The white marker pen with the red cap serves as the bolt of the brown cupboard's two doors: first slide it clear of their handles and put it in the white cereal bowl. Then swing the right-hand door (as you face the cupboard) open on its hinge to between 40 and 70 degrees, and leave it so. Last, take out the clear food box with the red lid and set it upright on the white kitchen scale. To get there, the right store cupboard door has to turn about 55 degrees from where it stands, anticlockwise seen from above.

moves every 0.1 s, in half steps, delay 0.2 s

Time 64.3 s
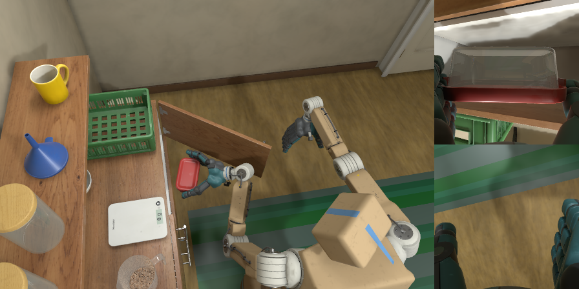C558 R629855481506598482400507507156t500404681i543593684m514593684r486593684l457593684e654797414 L484840421410542512487501401156t500598676i543399679m514399679r486399679l457399679e537859346

R503432497506500500500e498432491 L501460499e506454498
R502434496504500502500e498432491 L500462497e506454498
R500430494504500502500e498434491 L501460499e504454499
R502432496506500500500e498436491 L501460499e504454499
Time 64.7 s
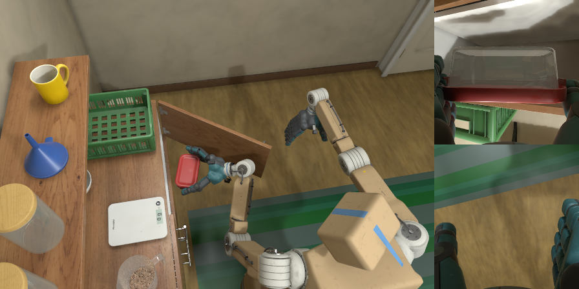C558 R629840481505599486400506507156t500404681i543593684m514593684r486593684l457593684e654784413 L484831421410542512487501401156t500598676i543399679m514399679r486399679l457399679e538849345

R502434496506500500500e498436491 L501460499e504454499
R503438495504500502500e498436491 L501462499e504454499
R503436495504500502500e498436491 L501462499e504454499
R503438495504500502500e498436491 L501462499e504454499
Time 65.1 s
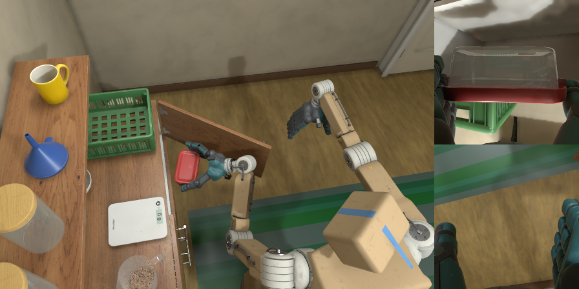C558 R629825481504599489400505507156t500404681i543593684m514593684r486593684l457593684e654771411 L484823421410542512487501401156t500598676i543399679m514399679r486399679l457399679e539839344

R502432493504500502500e498436491 L501458499e503452500
R502432493506500500500e498436491 L500458497e503452500
R502432493e498434491 L500458497e503452500
R502444493503500500500e498438491 L501464499e504456499
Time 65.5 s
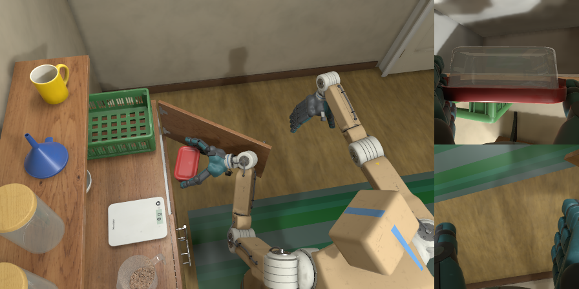C558 R629810481503600493400504507156t500404681i543593684m514593684r486593684l457593684e655759409 L484814421410542513487501401156t500598676i543399679m514399679r486399679l457399679e540829343

R503442495504500502500e499440493 L501462499e504456502
R503442495e499440493 L501462499e503454500
R502444493503500500500e498440491 L501462499e503456500
R502448493503500500500e498444491 L501466499e503456500
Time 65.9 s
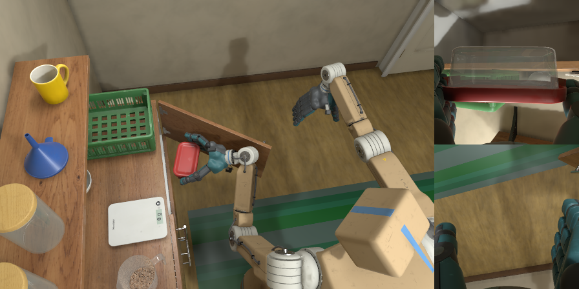C558 R629797481503600495400503507156t500404681i543593684m514593684r486593684l457593684e655746407 L484805421410542513487501401156t500598676i543399679m514399679r486399679l457399679e541820343

R502444493503500500500e499444493 L501462499500500500500e503456500
R505446493503500500500e499446493 L500464497e503456500
R505446493503500500500e499444493 L500464497e503456500
R502448493503500500500e499444493 L503464497e503456500
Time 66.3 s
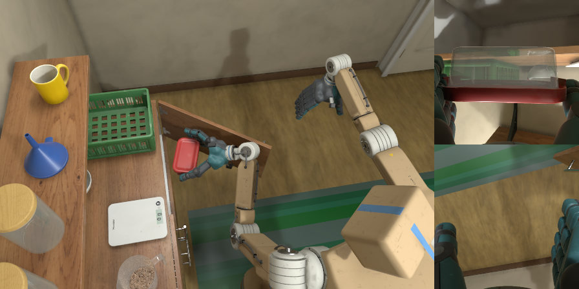C558 R629784480503600498400503507156t500404681i543593684m514593684r486593684l457593684e655735405 L484797421410542512487501401156t500598676i543399679m514399679r486399679l457399679e542810342

R502444493504500502500e499442493 L503460497e503454503
R503444492e499442493 L501460499e503452503
R503444492503500500500e499440493 L501458499e503452503
R503444492e499440493 L501458499e501452501
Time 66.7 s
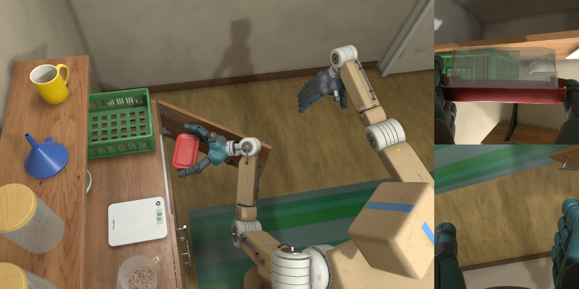C558 R629772480502600500400502507156t500404681i543593684m514593684r486593684l457593684e655724404 L484788421410542512487501401156t500598676i543399679m514399679r486399679l457399679e542801341

R503446492503500500500e498440494 L501460499e501454501
R503448492e499442493 L501462499e501454501
R502452493501500501500e498444494 L501462499e501454501
R502458493501500501500e499450496 L500466497e503456500
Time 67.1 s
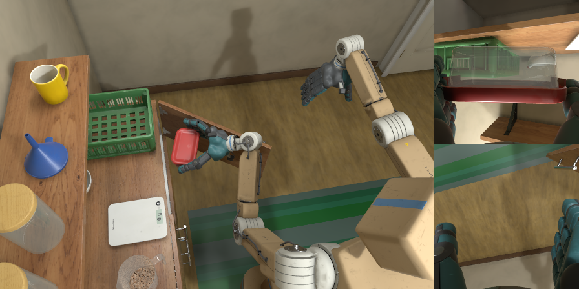C558 R630759479502600502400502508156t500404681i543593684m514593684r486593684l457593684e655713403 L484780421410542512487501401156t500598676i543399679m514399679r486399679l457399679e543791341

R503468492e499458496 L500474497e503462497
R503476492e497470497 L503482497e503472500
R503484495e497478497 L503488497499500499500e501482504
Le498490504
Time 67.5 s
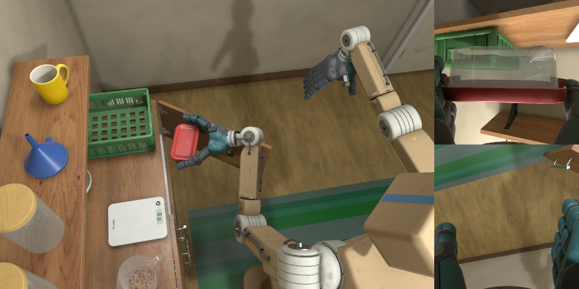C558 R629751479502600502400501508156t500404681i543593684m514593684r486593684l457593684e655705402 L484773421410542512487501401156t500598676i543399679m514399679r486399679l457399679e544784340

hold
R502498493503500500500
hold
R503500495
